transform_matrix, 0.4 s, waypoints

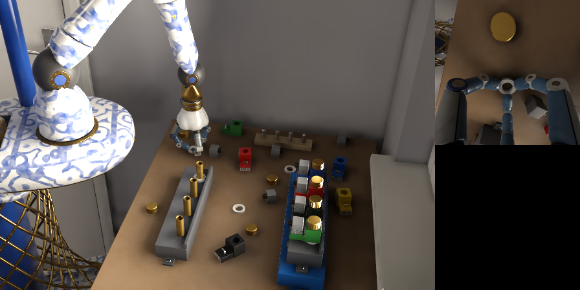R 395 73 826, 0 0 -100, 95 -32 0, 25, tips 0 -21 132, 18 10 133, -17 9 133. Base. Camera 299 -1220 1758, 10 81 -58, 99 -13 0
matrix: 0.317 0.948 0.000 0.395 0.948 -0.317 0.003 0.073 0.003 -0.001 -1.000 0.826; gripper: 0.025; thumb: 0.000 -0.021 0.132; index: 0.018 0.010 0.133; middle: -0.017 0.009 0.133
base: 0.000 0.000 0.000

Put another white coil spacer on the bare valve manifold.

matrix: 0.317 0.948 0.000 0.391 0.948 -0.317 0.003 0.023 0.003 -0.001 -1.000 0.873; gripper: 0.010; thumb: 0.000 -0.019 0.131; index: 0.013 0.008 0.130; middle: -0.013 0.008 0.130
